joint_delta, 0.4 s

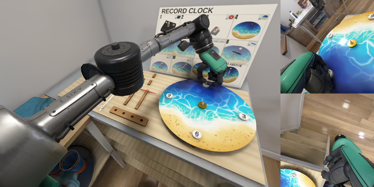R joints 127 124 -94 132 -66 91 -51, 338 -346 117, 40 82 -40, -17 -37 -92, 14, tips 15 32 125, 21 62 126, 4 62 126, -12 61 122, -28 64 109. L joints 104 -5 -88 25 125 -88 -87, 612 -57 39, 0 -1 -100, 43 90 0, 0, tips 18 -36 106, 19 -57 107, 7 -44 74, -10 -40 66, -22 -40 59. Torso joints 150. Base. Head 23 32. Camera 191 35 369, 62 33 -71, 38 -92 -10

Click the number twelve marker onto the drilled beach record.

R500499500499500500500501t500500500i500501500m500500500r500500500l500500500 L493498500501496507499500t500500501i500498501m500500500r500500501l500500500 B500500500
